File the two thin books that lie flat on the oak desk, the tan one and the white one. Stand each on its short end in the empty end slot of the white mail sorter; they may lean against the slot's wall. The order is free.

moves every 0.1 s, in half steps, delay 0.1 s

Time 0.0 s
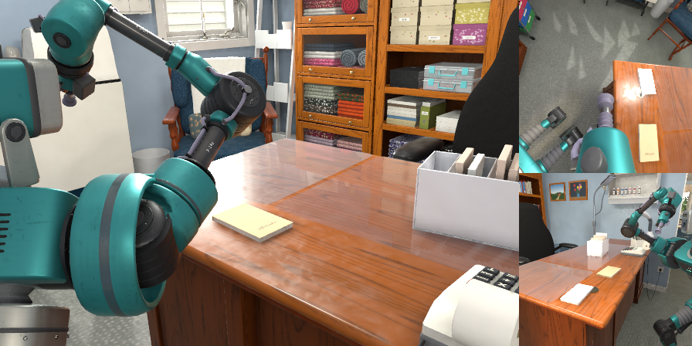C519 R411533451461570559550463578040e486536442

hold
R514508509499502497500
R536520523496508494500
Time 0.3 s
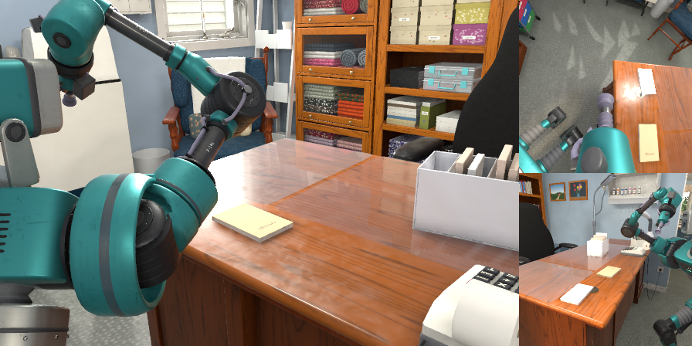C519 R411533451461571559550463578040e486536442

R561532536493512491500
R581542547489514488500
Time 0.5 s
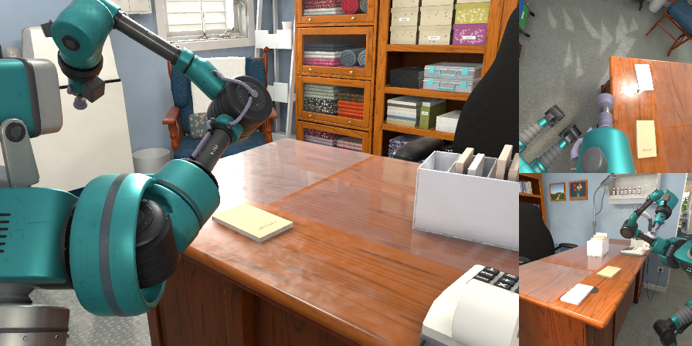C519 R416536454465573559552463577040e489538442

R592550553486516487500
R593552554486518487500e564536469
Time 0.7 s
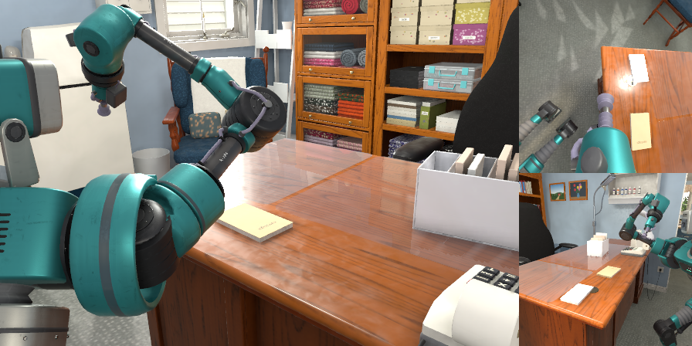C519 R426541460472577557555464575040e495542440

R594554552485518488500e563526459
R595556548483516488500
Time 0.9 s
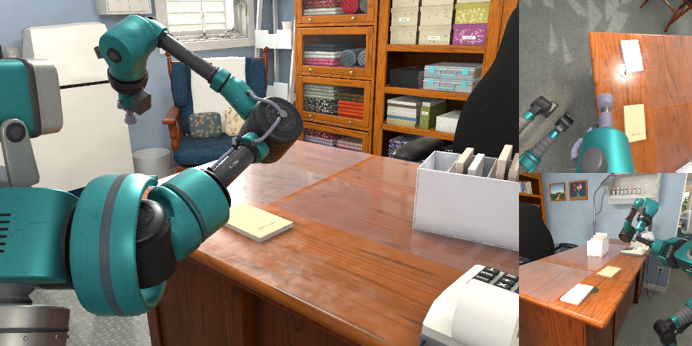C519 R439548467481582553559466573040e506548435

R596562546481514489500
R594564546478514490500
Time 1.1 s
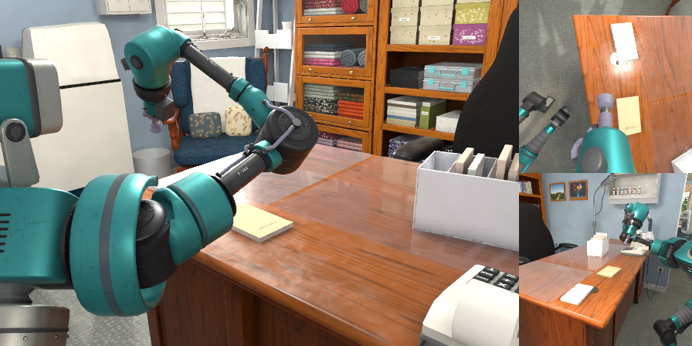C519 R449555472487587548562469572040e511553431

R591568542475514491500
R588572539471514492500
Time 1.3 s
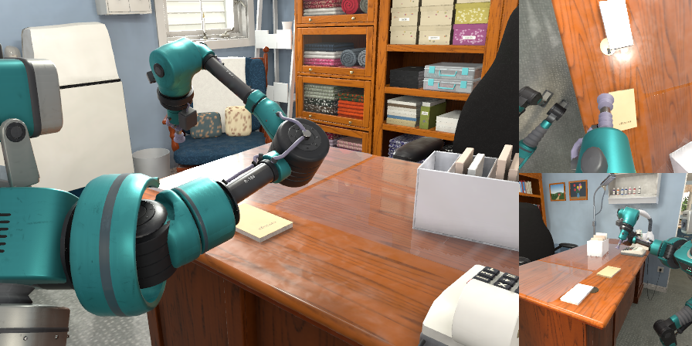C519 R460563477492591540565474572040e515557428

R585578536468512493500
R580584532468512495500
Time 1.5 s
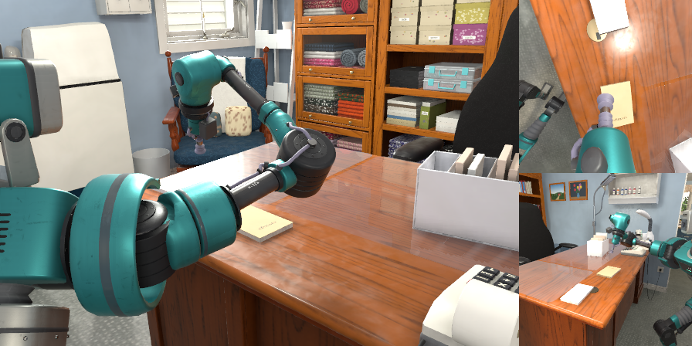C519 R467569480495595531567480572040e516559428

R571586527465510496500
R559584520465508496500
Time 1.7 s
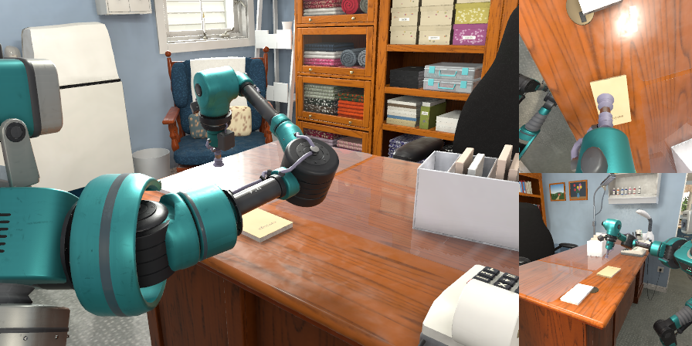C519 R475579484498598519570488571040e517563426

R542578515472508496500
R525570509482506498500
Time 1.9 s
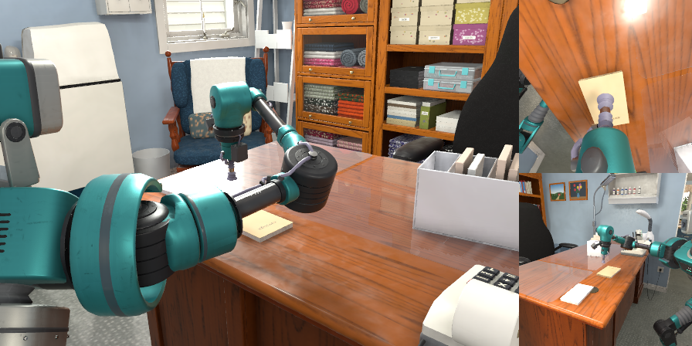C519 R482590486499600504572498569040e517567428

R511558504490502499500e500514500
R502544501
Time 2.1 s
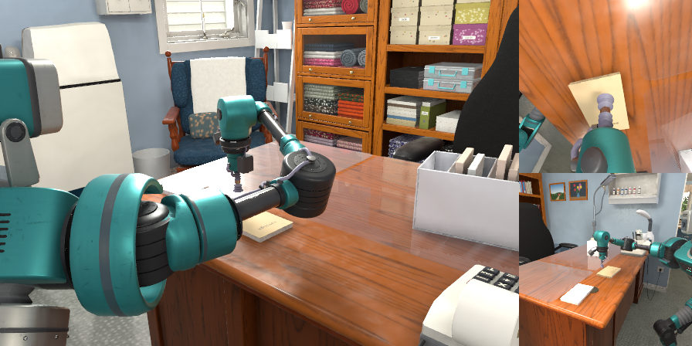C519 R484595486500600500573500569040e517569428

R498526499
R498512499
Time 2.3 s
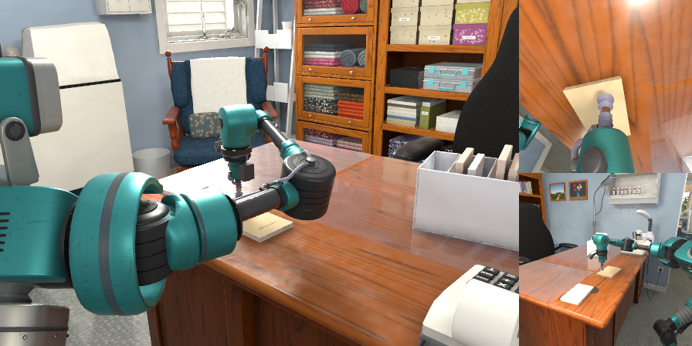C519 R484600486500600499573501569040e517570427

hold
hold
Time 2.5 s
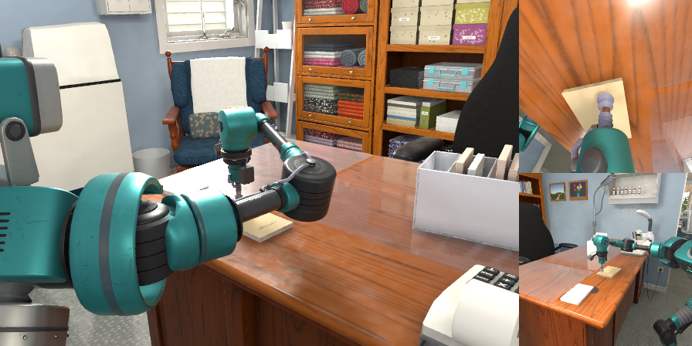C519 R483600486500600499573500569040e517570427

R500502500502500501460
R501514503
R501526504
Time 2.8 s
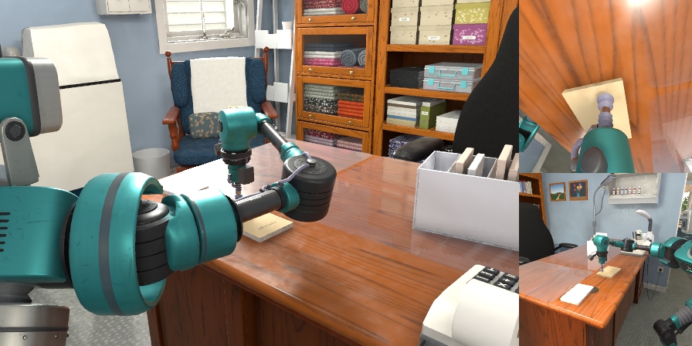C519 R483601486500600500573500569040e517571427

R501524504500498500500
R499516502
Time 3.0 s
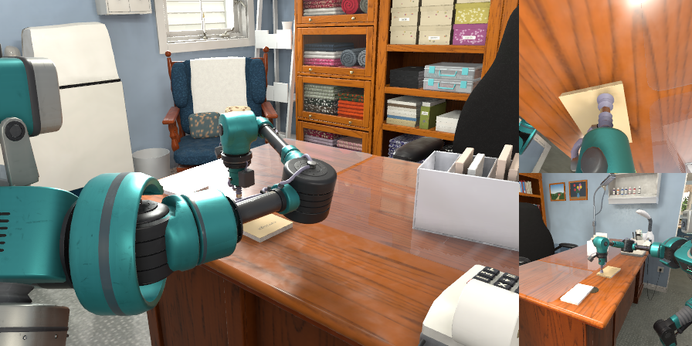C519 R484604487500600500573500569000e517572427

R500508500
R500502500
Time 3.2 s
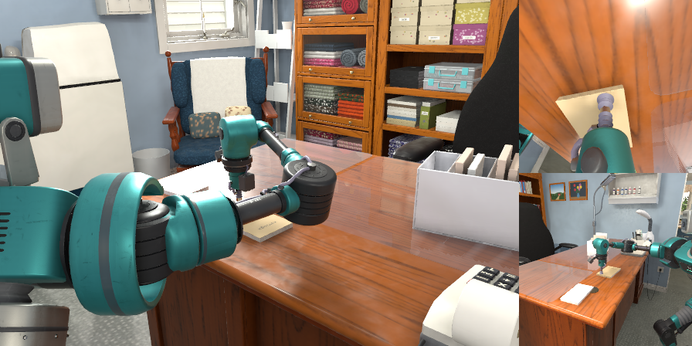C519 R484605487500600500572500569000e517572427

R500488500
R500472500
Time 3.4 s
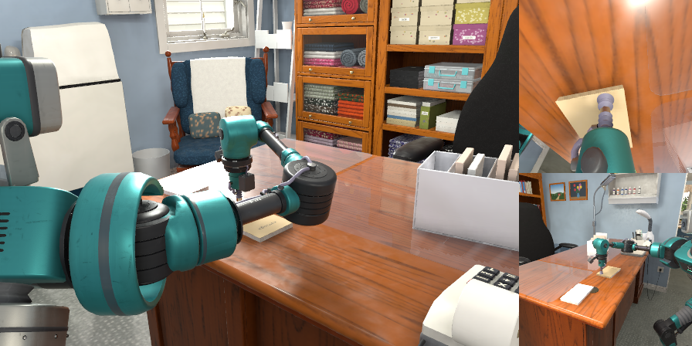C519 R484605487500600500572500569000e517572427

R500460500
R500460500
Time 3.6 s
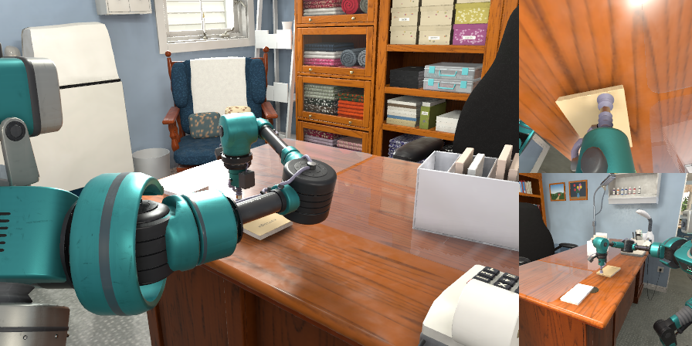C519 R484601487500600500572500569000e517570427

R500476500
R498492499
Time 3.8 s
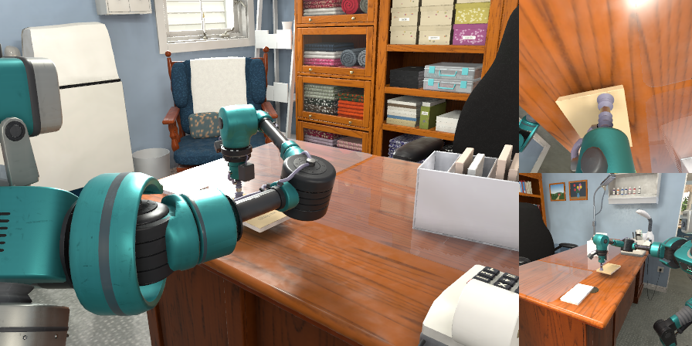C519 R484598487500600500572500569000e517570428

hold
hold
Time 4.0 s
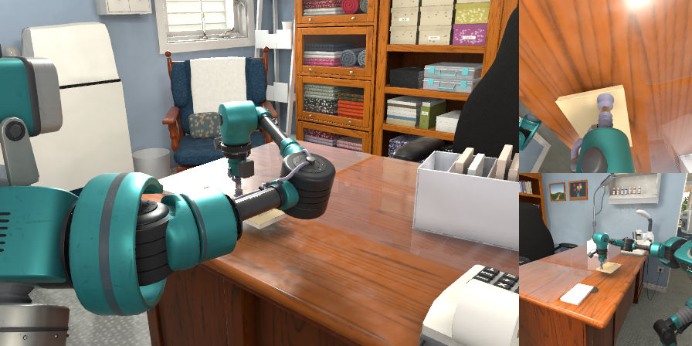C519 R483597487500600500572500569000e517569428

R506470506501504498500
R514442515504512495500
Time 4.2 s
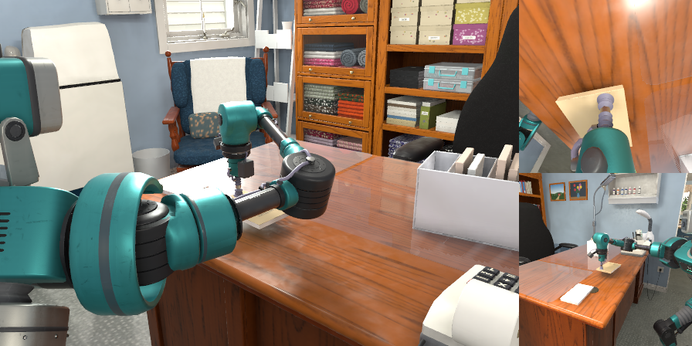C519 R484594488500600501573500568000e516568428

R529434531508526490500e488454511
R549436549512540485500e483446513
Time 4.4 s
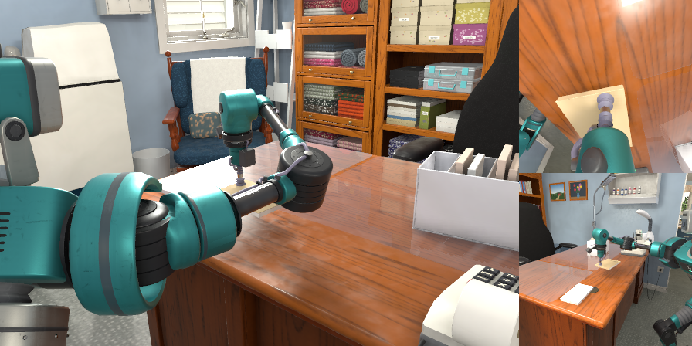C519 R487587491503600503579495561000e515564430

R559438557517548483500
R561440555519550481500
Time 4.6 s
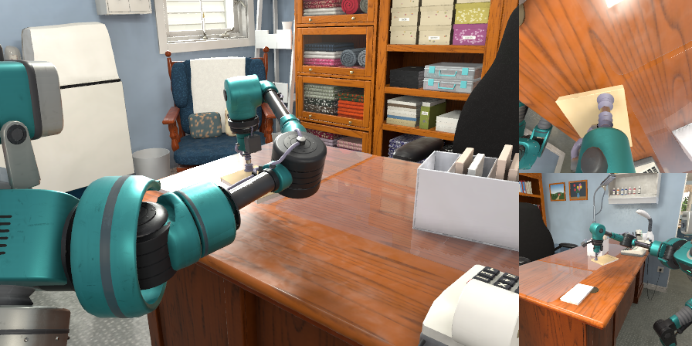C519 R493580497510599508588487546000e512558432

R563438550517548481500
R565432544517548481500
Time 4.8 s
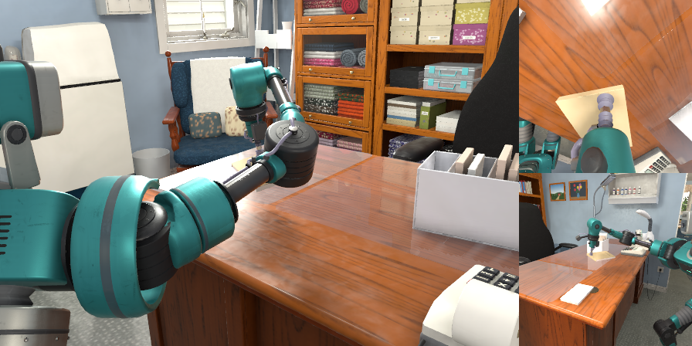C519 R500574503519598511594479528000e509554434

R565430538521548478500
R566432529519548475500
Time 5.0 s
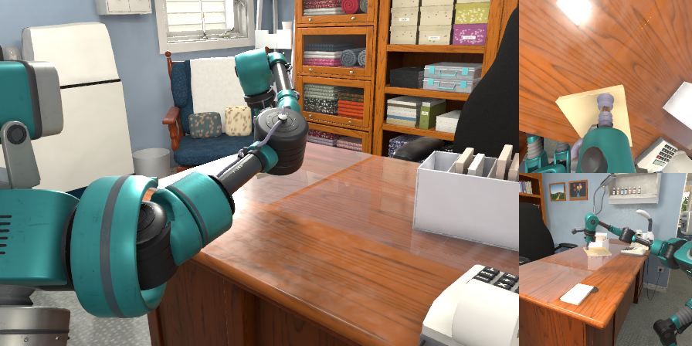C519 R508566507528595514595470509000e504549436

R567434521519548475500
R567438515521546476500
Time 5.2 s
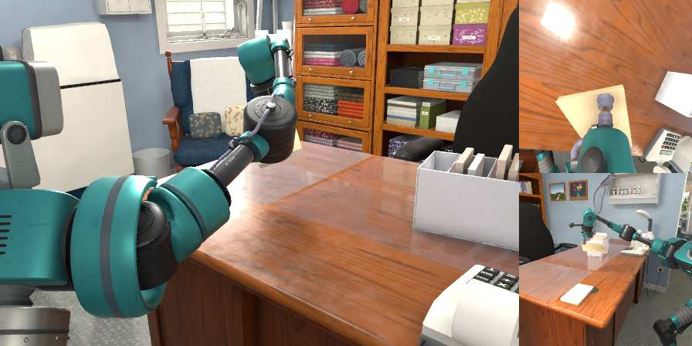C519 R515559509539591514592462489000e500544438

R568442505522544474500
R566446498521544471500
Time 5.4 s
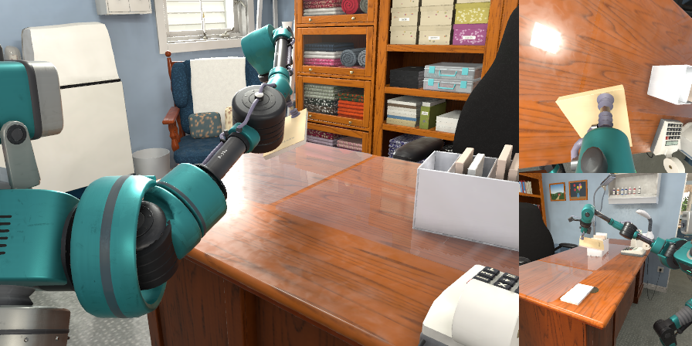C519 R521554510547587514587458475000e497542438

R567450490521544471500
R567452485521542471500
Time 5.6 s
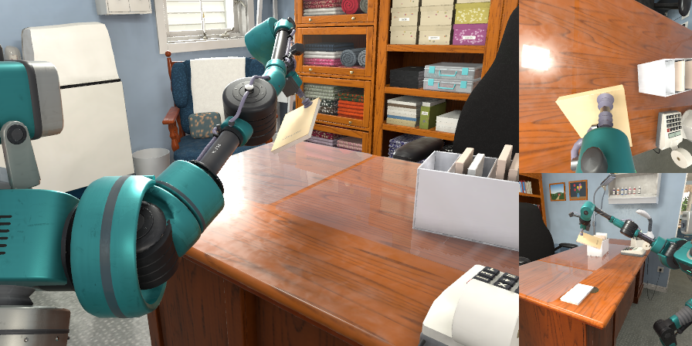C519 R528548509558581512577452458000e494538439

R569454478523542470500
R567456473523542470500
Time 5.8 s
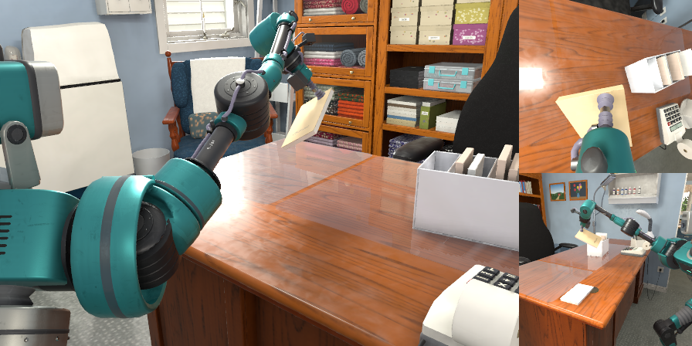C519 R536543507567573508563448442000e491536439

R569460467521540469500e500490494
R566462462522540467500e512492491
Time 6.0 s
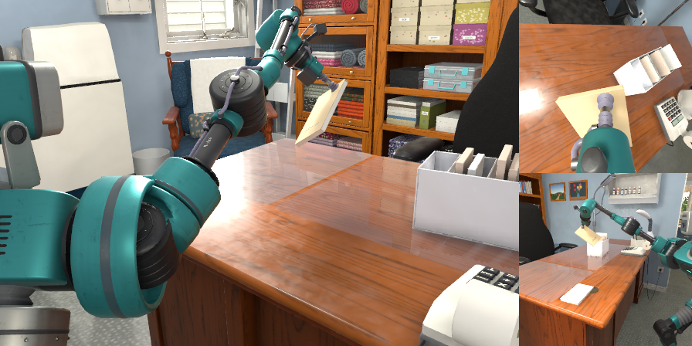C519 R543538504576565503547448429000e489534439

R570468457524540468500e514498490
R568470452522538467500e513502492
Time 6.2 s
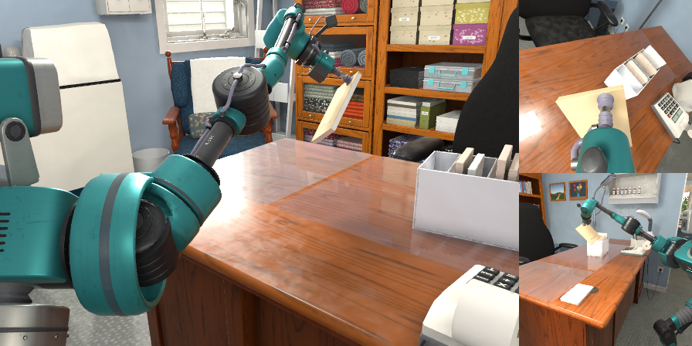C519 R553533498585552494525451416000e491533438

R567472447522536467500
R566476445525536466500
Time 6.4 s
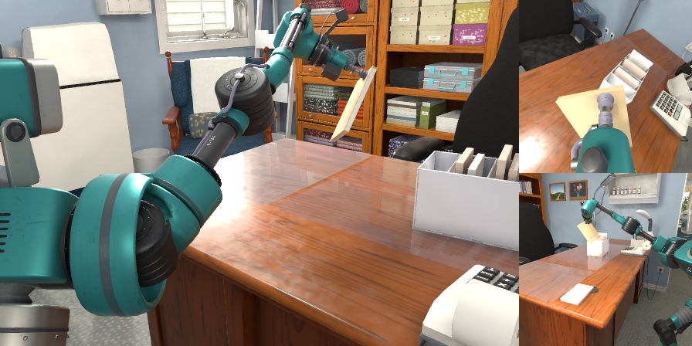C519 R560530492590542486507457410000e494534436

R565482440525536466500
R565486436525536466500
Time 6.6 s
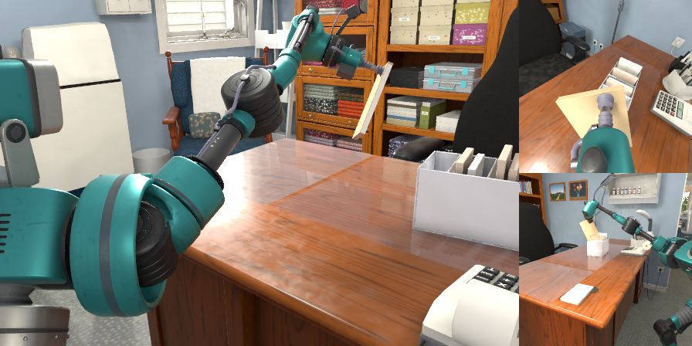C519 R566529487592535480493464407000e495534435

R564488431525534466500e516504491
R561486428523534466500e513506494
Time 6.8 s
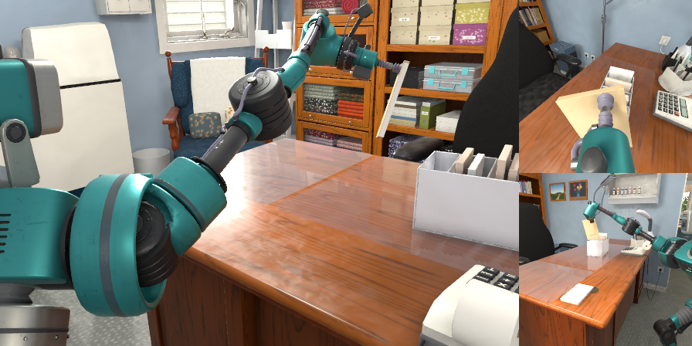C519 R573527480592525470476475406000e499535433

R552486429522530467500e521508488
R548498436521526471500e524512485
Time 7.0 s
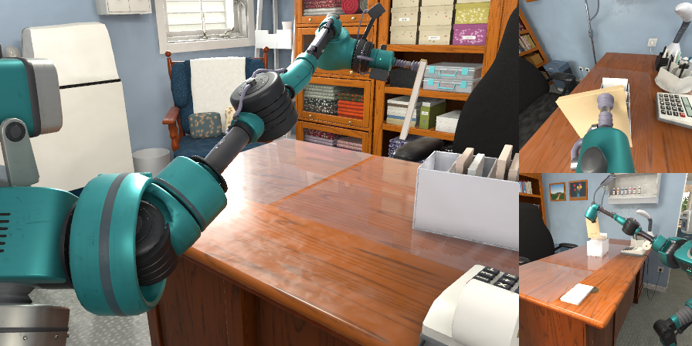C519 R581526470590514458460490409000e502536432

R539514450517522476500e525516483
R527530465510516482500e529518483
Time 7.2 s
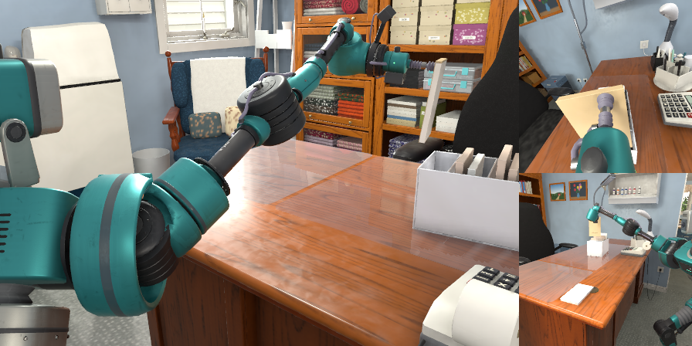C519 R585527464587509452451500413000e505538430

R515536480505508491500e527514484
R506534494e518510490
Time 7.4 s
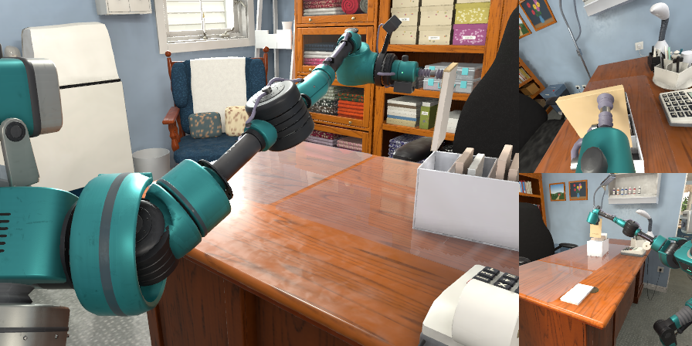C519 R587531462586506449449504414000e508539428

R500520500500502500500e508506496
hold
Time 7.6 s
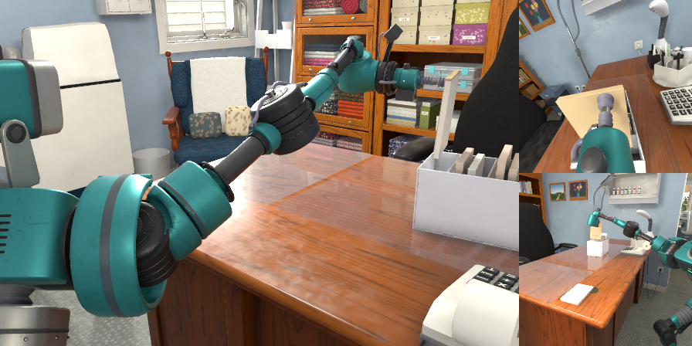C519 R588533462585506448448504415000e509540428

hold
hold
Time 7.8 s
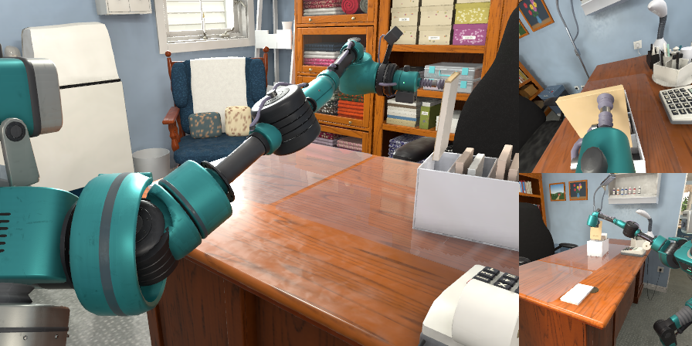C519 R588534462585506448448504415000e509540428

R502520501501500503500
R503542499501502504500
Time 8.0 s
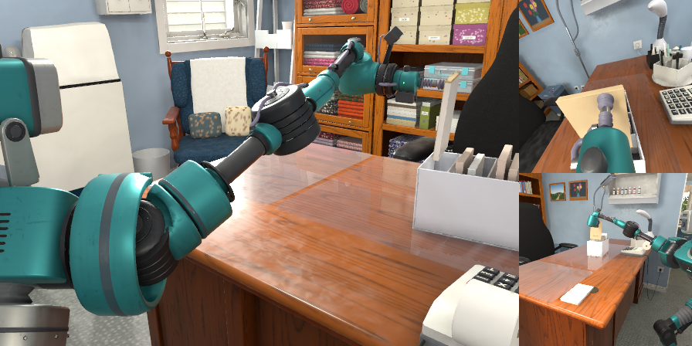C519 R588535462585507448448504415000e509541427

R505560498501502504500
R503568497501502504500
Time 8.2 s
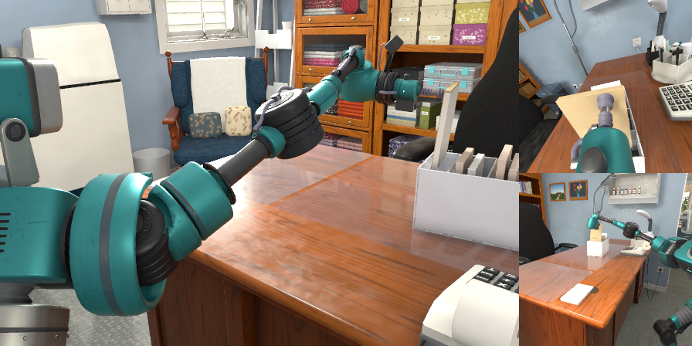C519 R588542462585508448447503415000e512543426

R502572494501502504500
R504572495500502506500
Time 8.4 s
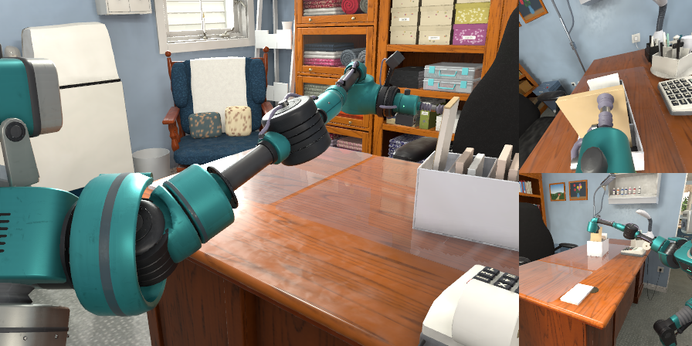C519 R588548461584509447447502415000e513544425

R504568495
R501562496499500504500
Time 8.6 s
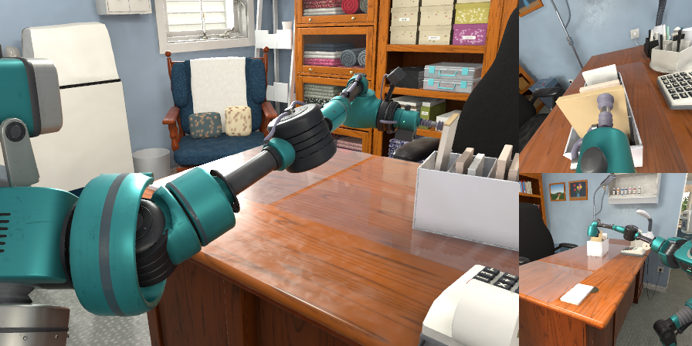C519 R589556461584511446446501416000e515547424

R501554496
R501546496
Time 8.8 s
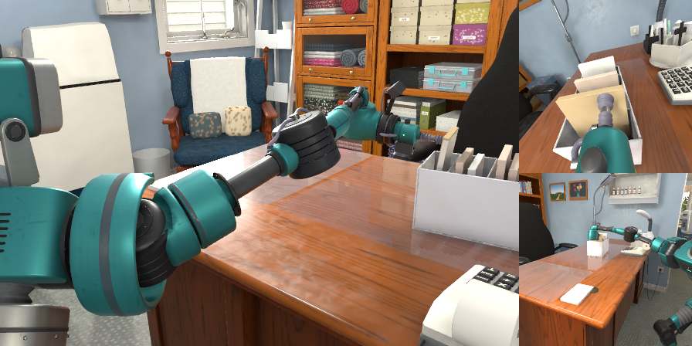C519 R589562460584511447446500416000e517550423

R501534498501500503500
R499522497499500502530
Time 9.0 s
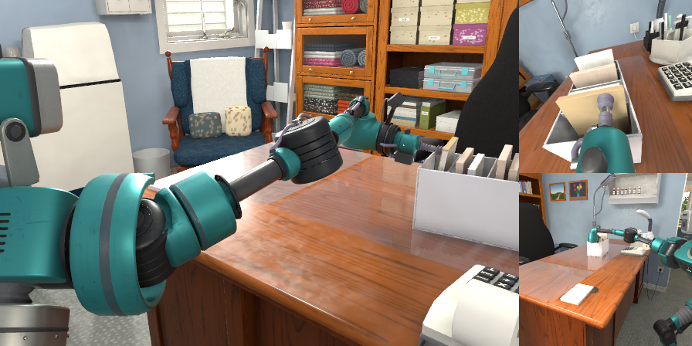C519 R589567460584512447446500416000e518552423

R499512497
hold
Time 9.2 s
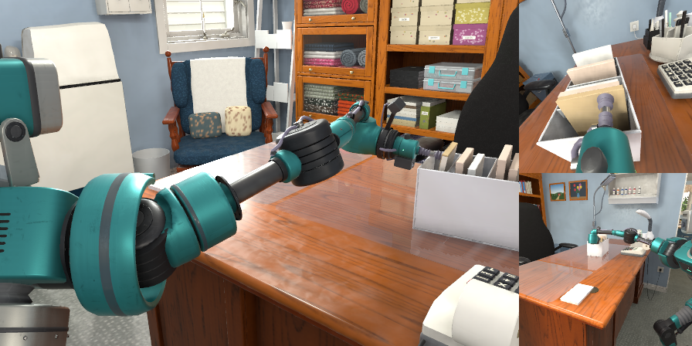C519 R589569460584512446446499416000e518553422

hold
R500498500
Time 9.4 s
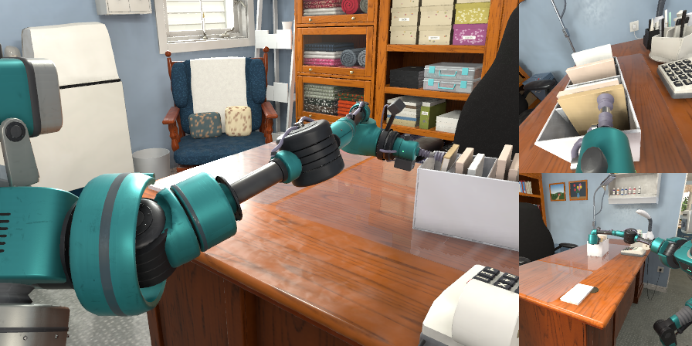C519 R589569460584512446446499416040e518553422

hold
hold
hold
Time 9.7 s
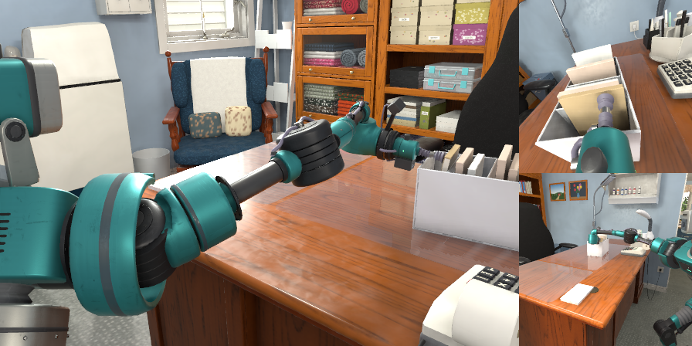C519 R589569460584512446446499416040e518553422

R478488515502500501500
R450478533505498504500
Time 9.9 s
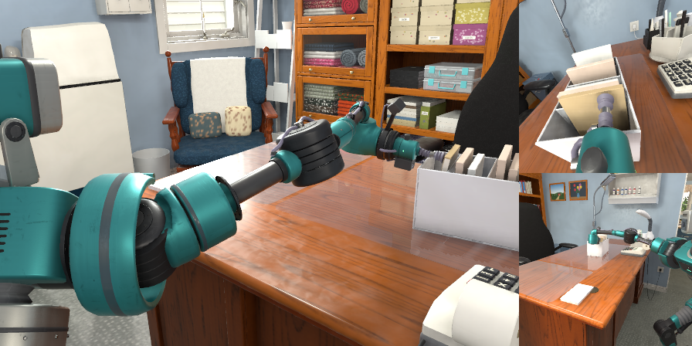C519 R588569460583512446446499416040e518553422

R430478550516492514500
R423486558529486527500
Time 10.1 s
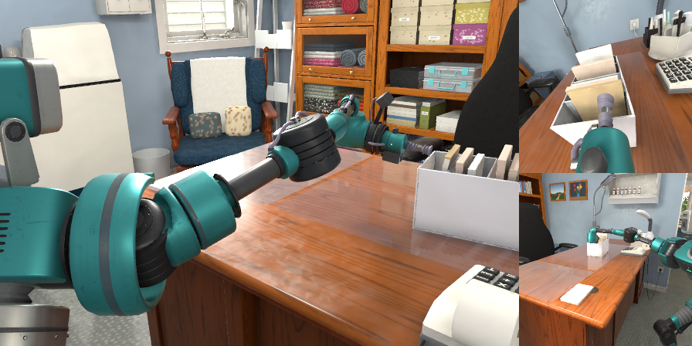C519 R582566465584516448448501415040e517551423

R418492560537484534500
R413496561539482535500
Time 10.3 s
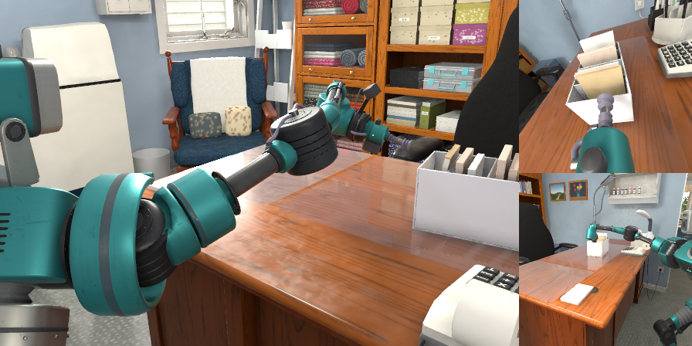C519 R570565473584536459454508412040e516547423

R404500562538482537500
R395502563538484537500
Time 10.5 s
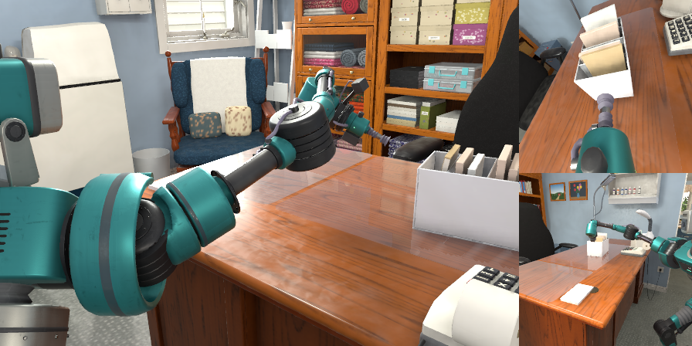C519 R563565478582548468457513411040e515546423

R388504560534486535500
R387508556532486535500
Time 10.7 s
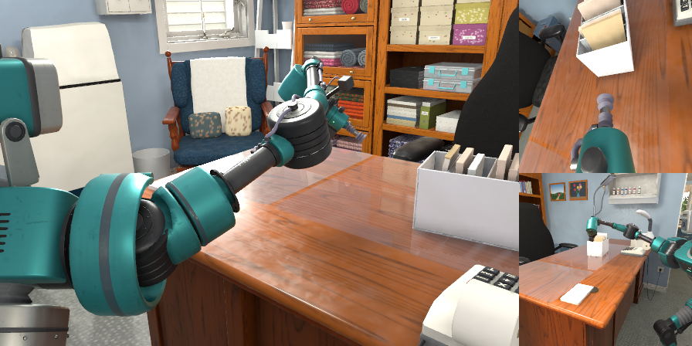C519 R551565485576563481461520410040e514545424

R386510553528490535500
R383514550524494534500
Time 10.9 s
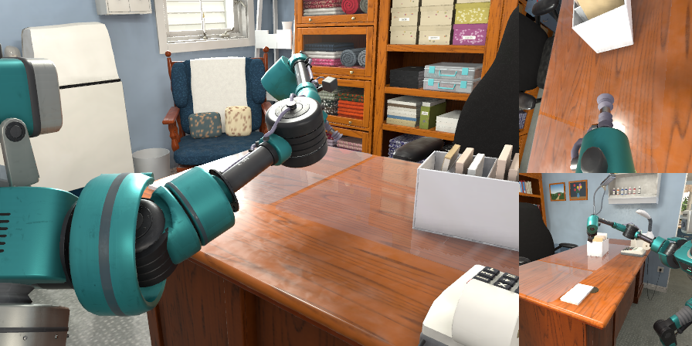C519 R535566493565576495462527411040e512545427

R380518547520496533500
R379520543517498531500
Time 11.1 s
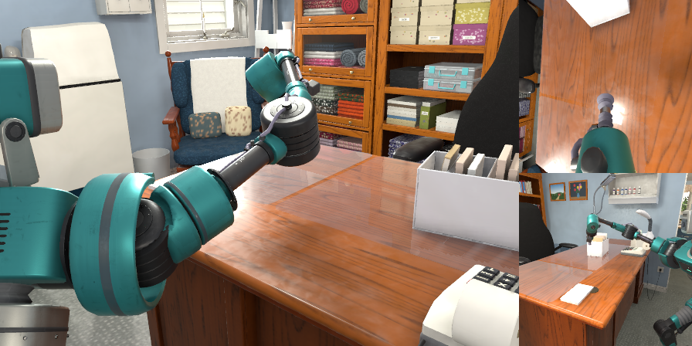C519 R525567497558581500461529413040e511545428

R381522539511500529500e464502536
R379526536508502530500
